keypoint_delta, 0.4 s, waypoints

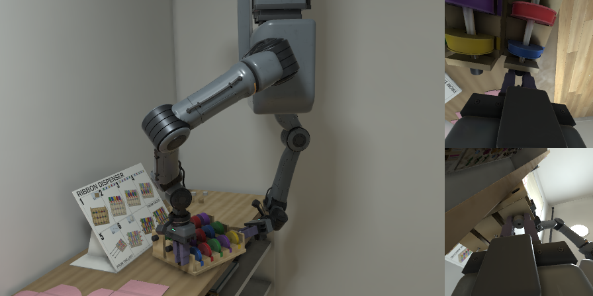R 51 626 1505, -71 0 -71, 67 -30 -67, 24. L -145 622 1309, 1 100 1, 71 0 -70, 19. Base. Camera 677, -1 20 98, 100 3 0

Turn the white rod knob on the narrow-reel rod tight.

R501500500501529500500471501 L500500500486499513513499486 B500500500
